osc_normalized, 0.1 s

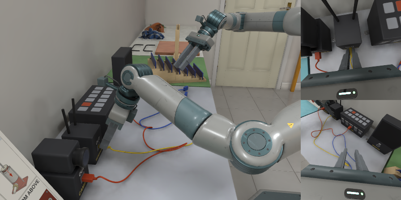R 605 -208 187, 58 41 -70, 57 -82 0, 31. L 828 214 58, 43 0 -90, 0 -100 0, 10. Base. Camera 600 839 533, 11 -89 -44, -99 -13 0

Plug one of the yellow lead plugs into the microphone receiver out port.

[0.000, 0.000, 0.000, 0.000, 0.000, 0.000, 0.52, 0.007, 0.001, 0.002, 0.000, 0.000, 0.000, 1.00, 0.000, 0.000, 0.000]
